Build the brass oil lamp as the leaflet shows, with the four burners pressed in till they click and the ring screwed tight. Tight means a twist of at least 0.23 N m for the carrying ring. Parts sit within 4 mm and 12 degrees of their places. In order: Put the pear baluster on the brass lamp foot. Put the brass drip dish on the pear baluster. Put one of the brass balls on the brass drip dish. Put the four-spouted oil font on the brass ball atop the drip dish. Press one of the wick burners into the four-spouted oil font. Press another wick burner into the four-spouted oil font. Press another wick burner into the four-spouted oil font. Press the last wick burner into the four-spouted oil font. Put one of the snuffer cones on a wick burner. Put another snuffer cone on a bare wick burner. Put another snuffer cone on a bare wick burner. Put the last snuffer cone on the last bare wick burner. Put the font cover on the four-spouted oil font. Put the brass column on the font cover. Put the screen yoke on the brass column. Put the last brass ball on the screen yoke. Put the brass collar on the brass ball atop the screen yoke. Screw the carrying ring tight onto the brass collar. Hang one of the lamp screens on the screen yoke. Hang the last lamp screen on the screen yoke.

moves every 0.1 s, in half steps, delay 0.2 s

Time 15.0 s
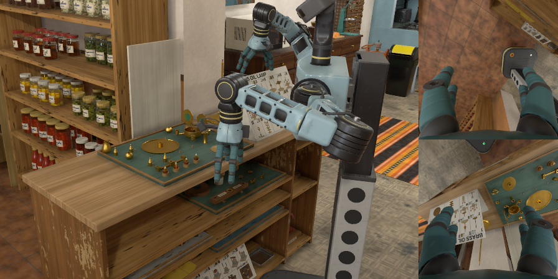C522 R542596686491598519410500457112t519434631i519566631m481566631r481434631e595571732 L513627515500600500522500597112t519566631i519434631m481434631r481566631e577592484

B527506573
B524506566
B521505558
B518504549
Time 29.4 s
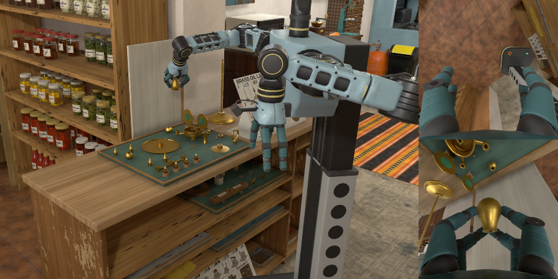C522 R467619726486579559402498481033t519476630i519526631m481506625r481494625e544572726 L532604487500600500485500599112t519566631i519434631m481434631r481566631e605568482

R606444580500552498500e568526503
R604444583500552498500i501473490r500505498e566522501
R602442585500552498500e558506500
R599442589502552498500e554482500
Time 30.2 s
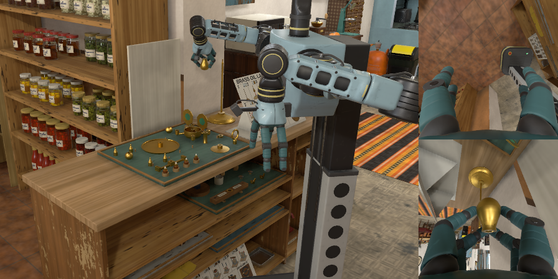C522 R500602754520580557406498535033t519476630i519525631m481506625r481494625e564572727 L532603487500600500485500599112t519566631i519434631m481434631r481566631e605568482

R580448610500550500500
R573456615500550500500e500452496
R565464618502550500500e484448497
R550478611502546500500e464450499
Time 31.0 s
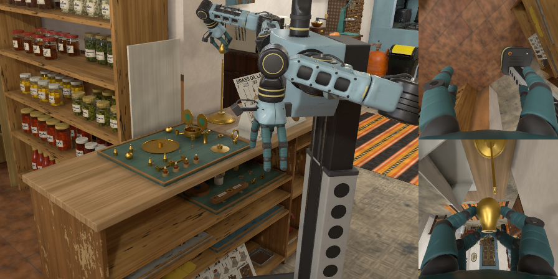C522 R520593787545580539436499577033t519476630i519525631m481506625r481494625e560560727 L532603488500600500485500599112t519566631i519434631m481434631r481566631e605569481

hold
R502500502
hold
Ri501474490
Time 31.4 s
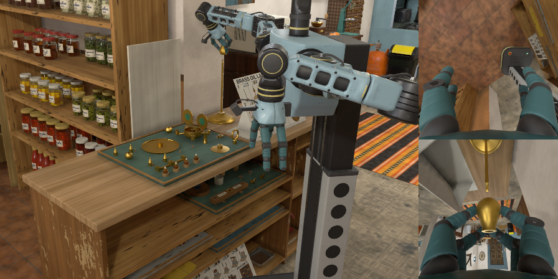C522 R521595791548579538440498580033t519476630i519525631m481506625r481494625e557561727 L532603488500600500485500599112t519566631i519434631m481434631r481566631e605569481

Ri501474490
Ri501474490
R502496496i501474490
R500496494i501474490
Ri501474490
Ri501474490
Ri501474490
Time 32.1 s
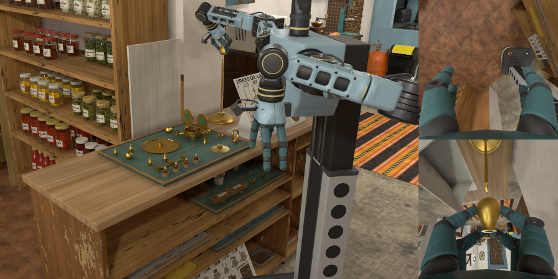C522 R520595791548579538440498580033t519476630i519525631m481506625r481494625e557561727 L532603488500600500485500599112t519566631i519434631m481434631r481566631e605569481

Ri501474490
Ri501474490
Ri502474490
Ri502474490
Ri502474490
Ri502474490
Ri502474490
Ri502474490
R502502496498502502500i502474490
R500516494498502500500i502474490
R500524494i502474490
R500524494498500500500i502474490
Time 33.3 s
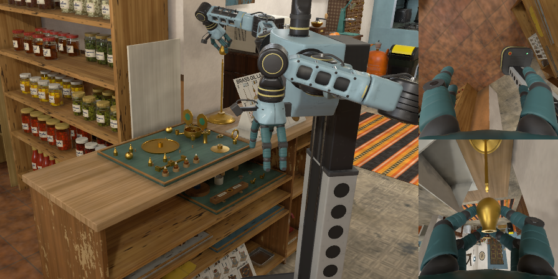C522 R520595790548579538440498580033t519476630i519525631m481506625r481494625e557561727 L532603488500600500485500599112t519566631i519434631m481434631r481566631e605569481

R500518496i502474490
R502512496i502474490
R502514496i502474489
R502522496i502474489
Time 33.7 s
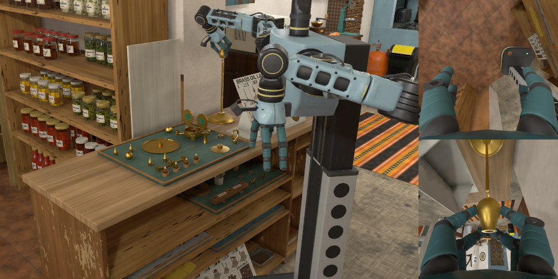C522 R520600790548580537441499581033t519476630i519525631m481506625r481494625e557561727 L532603488500600500485500599112t519566631i519434631m481434631r481566631e605569481

R502532496i502474489
R502542498i502474490
R502556498i502475490
R500580498i502475490
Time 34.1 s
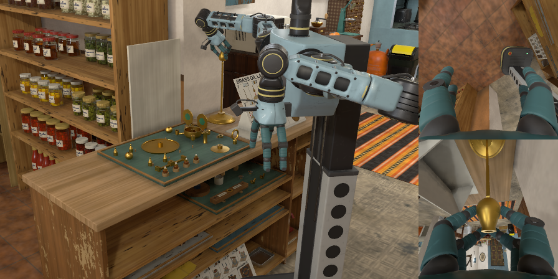C522 R520604790548580537441499581033t519476630i519525631m481506625r481494625e557562727 L532603488500600500485500599112t519566631i519434631m481434631r481566631e605569481

R502604498i502475490
R502622498i502475490
R502632498i502475490
R502636496i502475490
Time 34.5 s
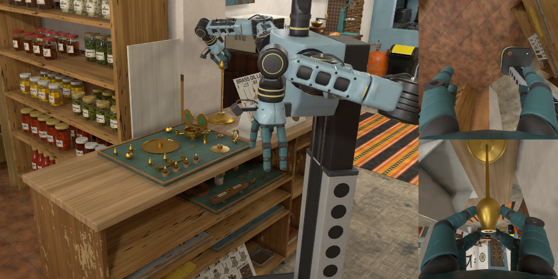C522 R520615790548580537441499581033t519476630i519525631m481506625r481494625e556563727 L532603488500600500485500599112t519566631i519434631m481434631r481566631e605569481

R502636496i502475490
R502634498i502475490
R502632498i502475490
R500628498i502475490
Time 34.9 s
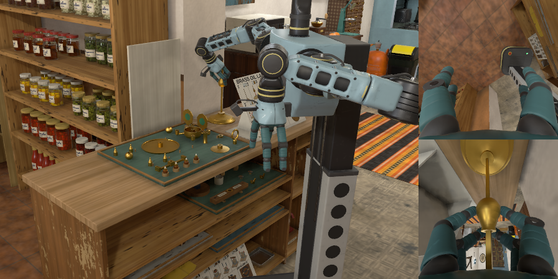C522 R520637790548580536441499581033t519476630i519525630m481506625r481494625e551566727 L532603488500600500485500599112t519566631i519434631m481434631r481566631e605569481

R500614496i502475490
R500592496i502475490
R502566498i502475490
R502542498i502475490
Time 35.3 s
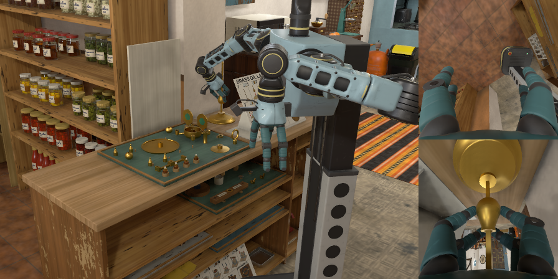C522 R520661790548580536441499581033t519476630i519525630m481506625r481494625e539576725 L532603488500600500485500599112t519566631i519434631m481434631r481566631e605569481

R502524498i502475490
Ri502475490
Rt499515496i502475490
R500498498i502475490
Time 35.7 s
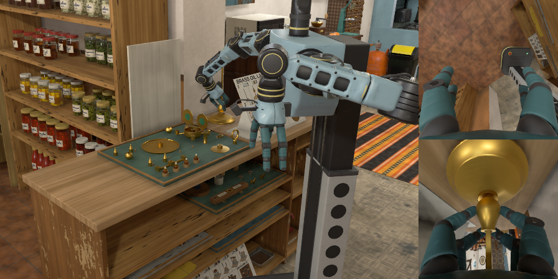C522 R520669790548580536441499581033t519476630i519525630m481506625r481494625e535580724 L532603488500600500485500599112t519566631i519434631m481434631r481566631e605569481

Ri502475490
Ri502475490
R502498498t500512497i502479493m500496498r500504498
Rt500505499i501492498m500498499r500502499
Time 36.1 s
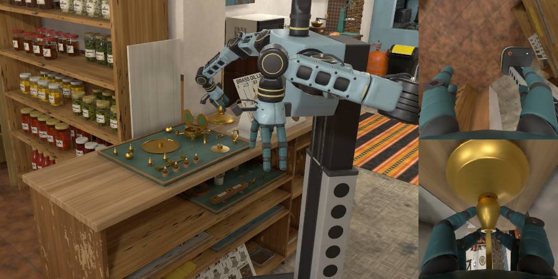C522 R520669790548580536441499581033t518476631i519525630m481506625r481494625e535581724 L532603488500600500485500599112t519566631i519434631m481434631r481566631e605569481

R502496498t500499500i500501500m500501500r500499500
Rt500497500i500503500m500503500r500497500
R500496498t500495500i500504500m500505501r500495501
R500496498t500487500i500512500m500521504r500479504
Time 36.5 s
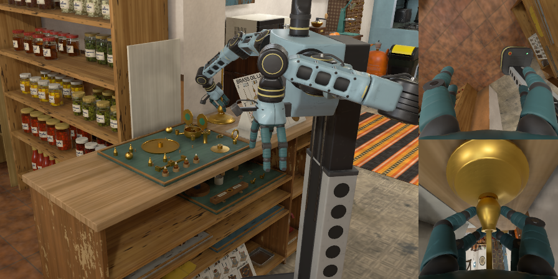C522 R520669790548580536441499581037t518474631i519527631m481508625r481492626e535580724 L532603487500600500485500599112t519566631i519434631m481434631r481566631e605569481

R498494496t500491500i500510500m500523504r500477504
R493484492t501496500i500505500m500520503r500480503
R485472487m500512502r500488502
R476456480m500507501r500493501
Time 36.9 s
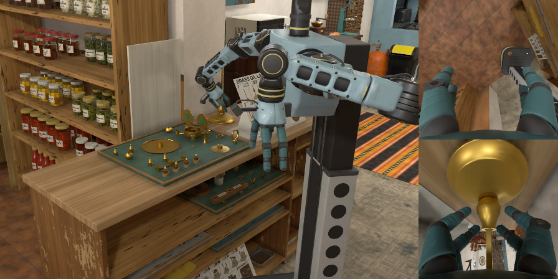C522 R519668789548580537441499580057t518464631i519537631m481528630r481471630e536580724 L532603487500600500485500599112t519566631i519434631m481434631r481566631e605569481

R468444472m500504501
R461432467
R453424457
R439428440500498498500
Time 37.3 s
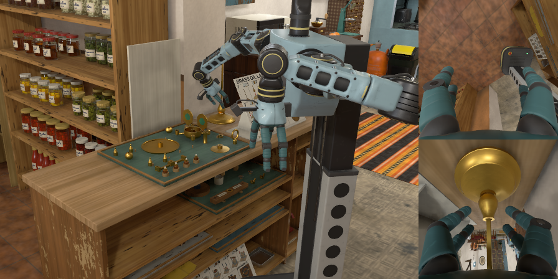C522 R514660786547580537441498580056t519464631i519536631m481535631r481465631e539575725 L532603487500600500485500599112t519566631i519434631m481434631r481566631e605569481

R428438421500494498500
R421456404502490498500
R418470392502486498500
R415484384502480498500
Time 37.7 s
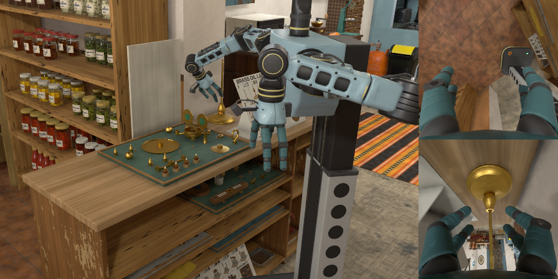C522 R503650775547580538438499579056t519464631i519536631m481535631r481465631e540572726 L532603487500600500485500599112t519566631i519434631m481434631r481566631e605569481

R417492382500474498500
R417500380500470498500
R421504377500468498500
R423508377500466498500
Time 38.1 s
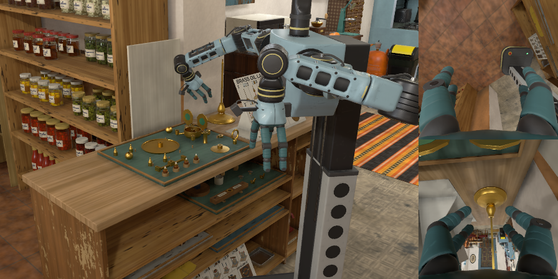C522 R490648757542579544429499570056t519464631i519536631m481535631r481465631e536574725 L532604487500600500485500599112t519566631i519434631m481434631r481566631e605569481

R427512375500466500500e444514478
R429516377498468500500e442520472
R429516377498470500500e431518465
R431518377498474500500e427522457
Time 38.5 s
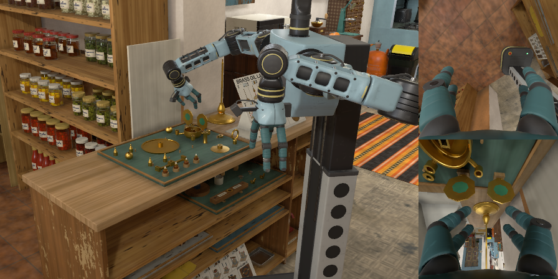C522 R478650739535579551418499557056t519464631i519536631m481535631r481465631e530577722 L532604487500600500485500599112t519566631i519434631m481434631r481566631e605569481

R431522375500476500500e426528449
R433524377500478500500e428532443
R435528376500478500500e427532435
R435532378498478500500
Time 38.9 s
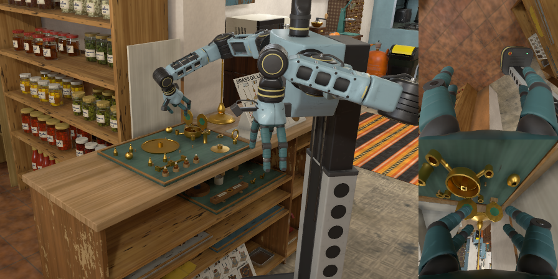C522 R465654717526579556410499543056t519464631i519536631m481535631r481465631e516581714 L532604487500600500485500599112t519566631i519434631m481434631r481566631e605569481

R435536380498478500500
R440542390498480500500
R447548404500480502500
R461546431500482502500
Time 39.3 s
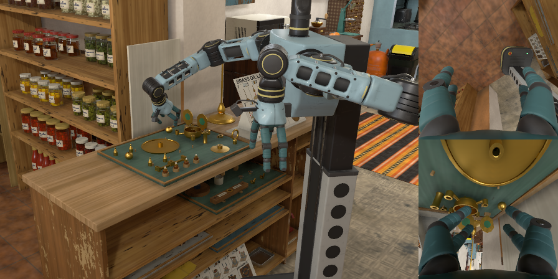C522 R454659698520579558405500532056t519464631i519536631m481535631r481465631e504587701 L532604487500600500485500599112t519566631i519434631m481434631r481566631e605569482

R477542460498486502500
R491528483
R498516496
hold
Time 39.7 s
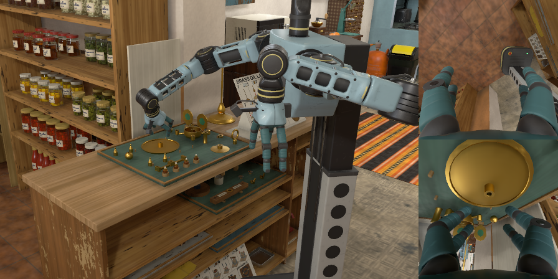C522 R448666689515579560403500525056t519464631i519536631m481535631r481465631e500591693 L532604487500600500485500599112t519566631i519434631m481434631r481566631e605569482

R502502502500498500500
hold
hold
hold
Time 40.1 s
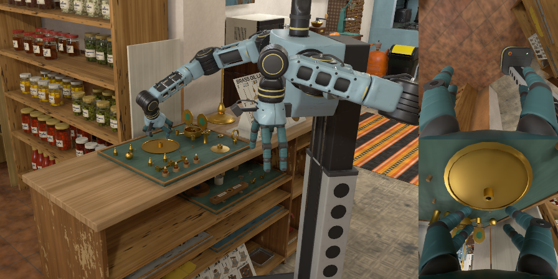C522 R448667689514579559403500524056t519464631i519536631m481535631r481465631e500591693 L532604487500600500485500599112t519566631i519434631m481434631r481566631e605569482

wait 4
R502514506t500509500i500490500m500491500r500509500
R503530510t500512500i500488500m500489500r500511500
R503544514t500503500i500495500m500495500r500505500
R503548514t500512497i500480495m500480495r500520495
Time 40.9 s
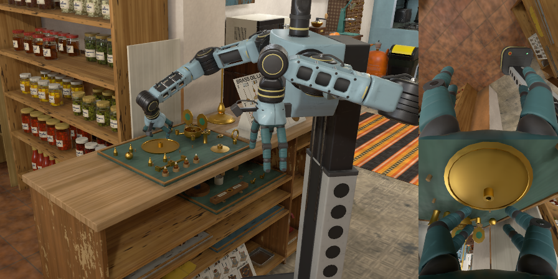C522 R448668690515579560403500524047t519469631i519532631m481532631r481468631e500592692 L532604487500600500485500599112t519566631i519434631m481434631r481566631e605569482

R503542512t500504499i500495499m500494499r500505499
R503532510t500515496i500480493m500480493r500520493
Rt500497502i500505502m500506502r500494502
Ri500507503
